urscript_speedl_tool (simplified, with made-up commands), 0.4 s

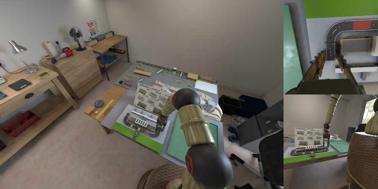R 189 996 451, 0 100 0, -90 0 44, 44. Base. Camera 1051, 0 73 68, 100 0 0

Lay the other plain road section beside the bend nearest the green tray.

speedl(in_tool([-0.001, 0.000, -0.068, 0.00, -0.01, 0.00]), a=5)
rq_move(169)
set_base([0.000, 0.000, 0.000])
